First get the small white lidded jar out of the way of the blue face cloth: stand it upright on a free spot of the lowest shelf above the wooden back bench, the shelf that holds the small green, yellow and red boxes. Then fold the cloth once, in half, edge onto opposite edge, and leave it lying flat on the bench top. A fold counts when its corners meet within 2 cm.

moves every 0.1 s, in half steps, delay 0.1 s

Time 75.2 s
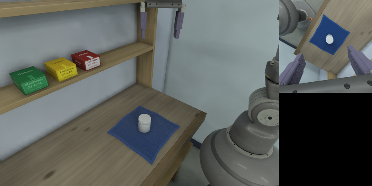C535 R517533376500600500400500493094e597493358

hold
R500516504500496500500
R501540511503492501500
R501574520505484502500
R501604527506478503500
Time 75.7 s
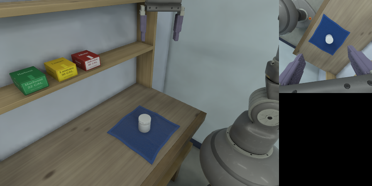C535 R517537377500600501400500490094e598493358

R502624533509472504500
R501632536510470506500
R501634536510470506500
R501636536510470506500
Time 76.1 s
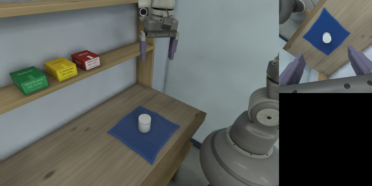C535 R517557382497600505403499475094e600493357

R501638536510470506500
R501638536510470506500
R501636536510470506500
R501636536510470506500
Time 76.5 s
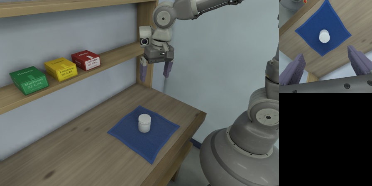C535 R517580388493599509409498459094e598493359

R499636537510470506500
R499636537510470506500
R500636534509470504500
R500636534509470504500
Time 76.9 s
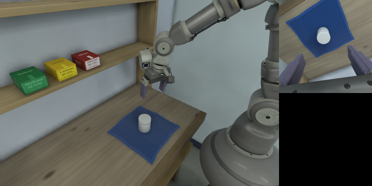C535 R517602394489598513417498444094e591495364

R500636534509470504500
R498636535510470506500
R498624530508472507500
R498606526507476505500
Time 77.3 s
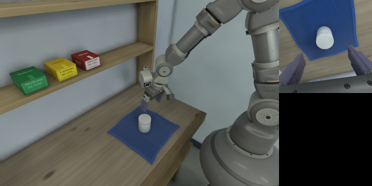C535 R517625400484597516428499431094e579501373

R500574518505484504500
hold
R500516504
R501502502
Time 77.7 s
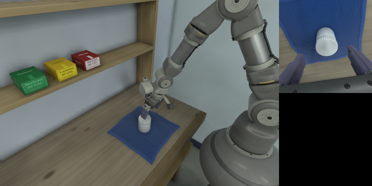C535 R516637403480597516434500425094e569507377

hold
hold
R496514502509500509500
R493528504516500518500
R488542504524500528500e398540362
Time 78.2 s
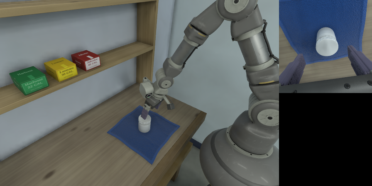C535 R516637403480596517434500425094e568507376

R483544507529500534500e382566341
R482550514536500538500e374598342
R477558521538500539500e372630360
R475570525537500535500
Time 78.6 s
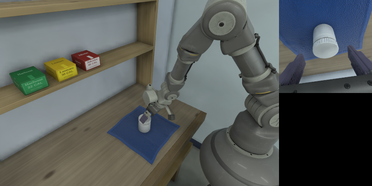C535 R514645404464589529434498425094e551516355

R473582526527500526500
R476582524517500516500
R479574520
R487554514
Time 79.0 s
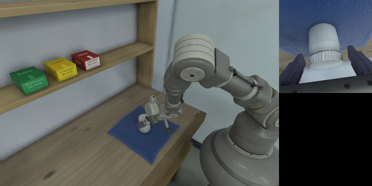C535 R510657407451576543435500424094e533539342

R492532506501500502500
R497514504
hold
hold
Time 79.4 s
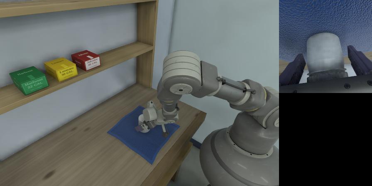C535 R508664409450574544435500424094e529547343

hold
R502500499500500500495
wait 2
R500500500
R500500500500500500495
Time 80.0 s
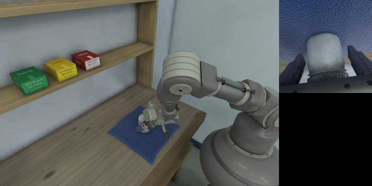C535 R508665409449574544435500424089e529547343

hold
R500500500500500500495
hold
R500500500500500500495
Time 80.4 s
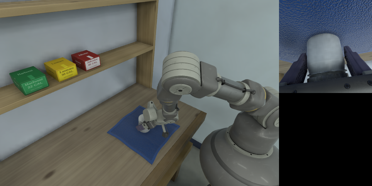C535 R508665409449574544435500424079e529548343

hold
R500498500500500500495
hold
R500498500500500500495
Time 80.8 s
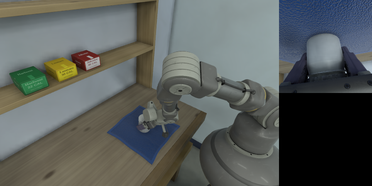C535 R508665409449574544435500424069e529548343

hold
R502500499500500500495
Re499504494
R502488499
R500464500
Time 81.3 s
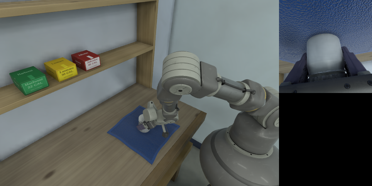C535 R508665409449574544435500424068e529548343

R500444500
R501434502
R500444500
R500464500
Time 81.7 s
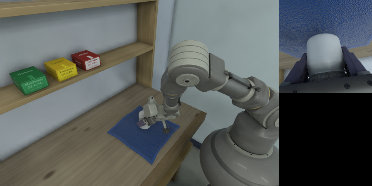C535 R508657409449574544434500424068e532540342

hold
hold
hold
hold
R495476507e513482500
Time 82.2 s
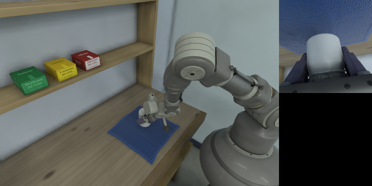C535 R508653409450574544435500424068e535536343

R487448518e529456507
R479414529
R474392536
R470378541
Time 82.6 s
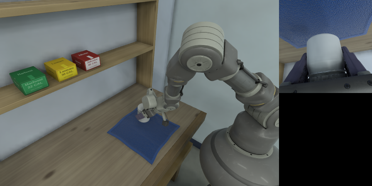C535 R506645412450574544435500424068e538530343

R469370544
R470368545
R468368546
R467370545
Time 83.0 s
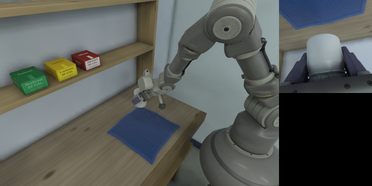C535 R501624419450575544435500424068e553513350

R467370545
R469370544
R468368546
R466368547
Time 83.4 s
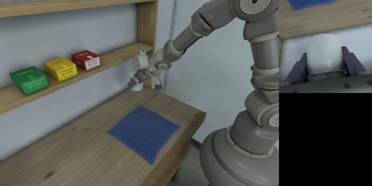C535 R496603426450575544434500425068e570502359

R463370549
R450382556
R437398565
R419426579
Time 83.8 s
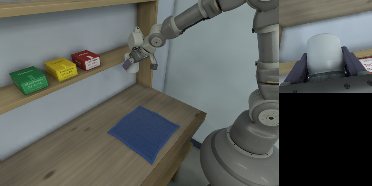C535 R489583435450575544434500425068e582499369

R408454587
R399480592
R397498592
R399512587
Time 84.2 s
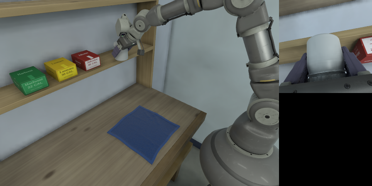C535 R474575448450575543434500424068e575505380

R410520579
R435528557
R459532533
R482526514
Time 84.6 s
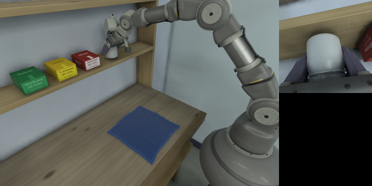C535 R460578461450575543434500424068e562518391

hold
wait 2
R500502500500500500526
hold
hold
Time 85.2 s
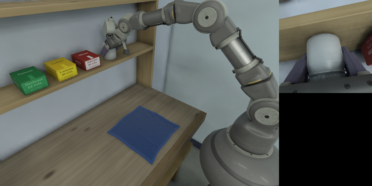C535 R459580462449574544435500424068e559521393

hold
hold
hold
R511498490
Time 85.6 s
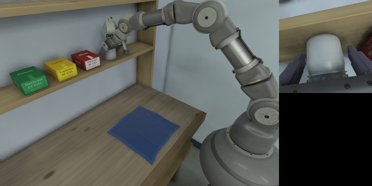C535 R459581462449574544435500424094e559521393

R529496473
R554492451
R578488429
R595490418
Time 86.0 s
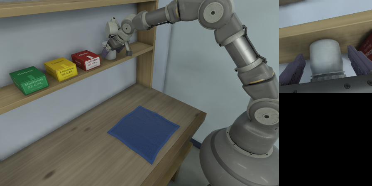C535 R464580457449574544435500424094e562517390

R606498413498500496500
R610514417495500494495
R612538425490500489500
R610562438487500484500
